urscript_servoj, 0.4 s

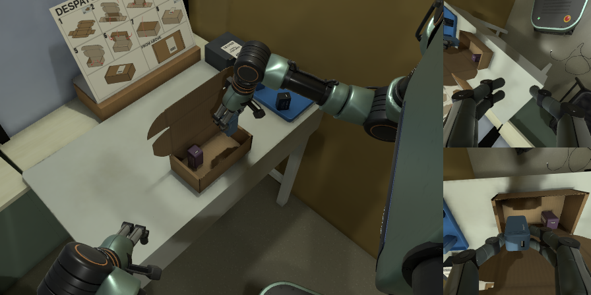R joints -2 16 107 11 -93 -63, 452 -331 153, 21 -9 -97, 39 92 0, 33, tips 0 -25 145, 12 25 146, -12 25 146. L joints 10 0 105 30 -107 -70, 475 124 230, 8 -48 -87, -13 86 -49, 40, tips 0 29 145, 12 -28 146, -12 -28 146. Torso joints 831. Base. Camera 238 318 926, 20 -57 -80, -93 -37 3
servoj([-0.0361, 0.2832, 1.8717, 0.1853, -1.6168, -1.1035]) # right
rq_move(189) # right
set_thumb([0.000, -0.025, 0.145]) # right
set_index([0.012, 0.025, 0.146]) # right
set_middle([-0.012, 0.025, 0.146]) # right
servoj([0.1763, -0.0004, 1.8283, 0.5302, -1.8703, -1.2295]) # left
rq_move(175) # left
set_thumb([0.000, 0.029, 0.145]) # left
set_index([0.012, -0.028, 0.146]) # left
set_middle([-0.012, -0.028, 0.146]) # left
set_torso([0.831])
set_base([0.000, 0.000, 0.0000])

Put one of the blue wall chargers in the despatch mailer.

servoj([0.0382, -0.0597, 1.7931, -0.1462, -1.6156, -1.2082]) # right
rq_move(219) # right
set_thumb([0.000, -0.010, 0.140]) # right
set_index([0.012, 0.013, 0.143]) # right
set_middle([-0.012, 0.014, 0.143]) # right
servoj([0.1753, -0.0006, 1.8294, 0.5306, -1.8703, -1.2294]) # left
set_index([0.012, -0.027, 0.146]) # left
set_middle([-0.012, -0.027, 0.146]) # left
set_base([0.000, 0.000, 0.0001])
